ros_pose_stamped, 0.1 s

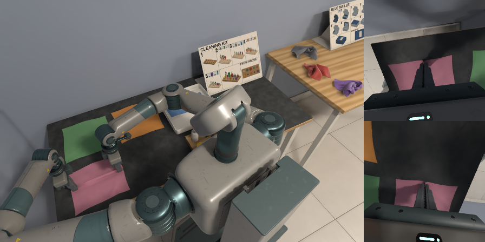R 483 240 821, 0 4 -100, -98 19 1, 3. L 523 449 821, 0 -4 -100, 98 -19 0, 2. Base. Camera -184 315 1810, 55 -38 -75, -60 -80 -4
right_pose: {position: {x: 0.4833, y: 0.2400, z: 0.8209}, orientation: {x: -0.637, y: 0.770, z: 0.014, w: 0.012}}
right_gripper: {position: 0.0025}
left_pose: {position: {x: 0.5230, y: 0.4494, z: 0.8207}, orientation: {x: 0.772, y: 0.636, z: -0.014, w: 0.014}}
left_gripper: {position: 0.0024}
base: {forward: 0.0000, left: 0.0000, turn_left: 0.000}

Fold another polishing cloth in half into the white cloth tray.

right_pose: {position: {x: 0.4841, y: 0.2383, z: 0.8511}, orientation: {x: -0.637, y: 0.771, z: 0.016, w: 0.014}}
right_gripper: {position: 0.0038}
left_pose: {position: {x: 0.5234, y: 0.4482, z: 0.8517}, orientation: {x: 0.772, y: 0.636, z: -0.019, w: 0.014}}
left_gripper: {position: 0.0037}
base: {forward: -0.0001, left: -0.0001, turn_left: 0.000}
